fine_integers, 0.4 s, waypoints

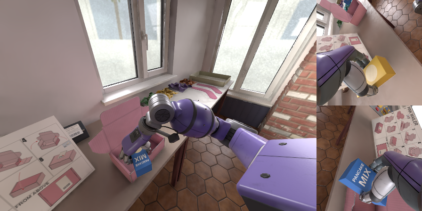R 408 -127 954, 18 -17 -97, 17 98 -14, 53, tips 16 14 124, 24 81 125, 6 81 125, -10 43 56. L 313 446 938, 30 26 -92, -41 91 13, 45, tips 14 -17 124, 23 -77 125, 6 -77 125, -10 -43 56. Base. Head -34 32. Camera 164 -50 1325, 70 -48 -52, -56 -83 0
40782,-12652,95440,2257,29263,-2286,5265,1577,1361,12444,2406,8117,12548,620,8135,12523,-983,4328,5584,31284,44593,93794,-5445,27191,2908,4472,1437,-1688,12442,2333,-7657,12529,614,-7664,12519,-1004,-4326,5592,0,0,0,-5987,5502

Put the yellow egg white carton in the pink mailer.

40845,-12789,95488,2259,29263,-2267,3871,1573,2477,12342,2369,7524,12534,599,7561,12414,-981,4288,5583,31359,44478,93888,-5443,27195,2925,2976,1637,-2789,12342,2282,-7084,12451,558,-7165,12395,-1003,-4334,5594,332,-6930,628,-5979,5505
